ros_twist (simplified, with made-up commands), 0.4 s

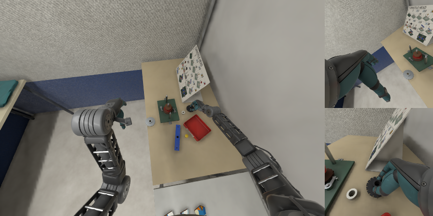R 606 -317 25, 13 47 -88, 96 -27 0, 11, tips 16 27 124, 16 62 125, 6 44 63, -11 43 55. L 451 140 380, 0 0 -100, -100 0 0, 96, tips 15 12 123, 21 -106 124, 4 -106 125, -13 -107 122. Base. Head -9 63. Camera 223 -9 848, 45 -7 -89, -15 -99 0

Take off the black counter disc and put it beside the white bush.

right_twist: {linear: {x: -0.001, y: 0.001, z: -0.019}, angular: {x: 0.00, y: 0.00, z: 0.00}}
right_gripper: {position: 0.000}
right_thumb: {thumb_x: 0.000, thumb_y: 0.000, thumb_z: 0.000}
right_index: {index_x: 0.000, index_y: 0.000, index_z: 0.000}
right_middle: {middle_x: 0.000, middle_y: 0.000, middle_z: 0.000}
right_ring: {ring_x: 0.000, ring_y: 0.000, ring_z: 0.000}
left_twist: {linear: {x: 0.000, y: 0.000, z: 0.000}, angular: {x: 0.00, y: 0.00, z: 0.00}}
left_gripper: {position: 0.096}
left_thumb: {thumb_x: 0.000, thumb_y: 0.000, thumb_z: 0.000}
left_index: {index_x: 0.000, index_y: 0.000, index_z: 0.000}
left_middle: {middle_x: 0.000, middle_y: 0.000, middle_z: 0.000}
left_ring: {ring_x: 0.000, ring_y: 0.000, ring_z: 0.000}
cmd_vel: {linear: {x: 0.000, y: 0.000}, angular: {z: 0.000}}
head: {pan: 0.00, tilt: 0.00}
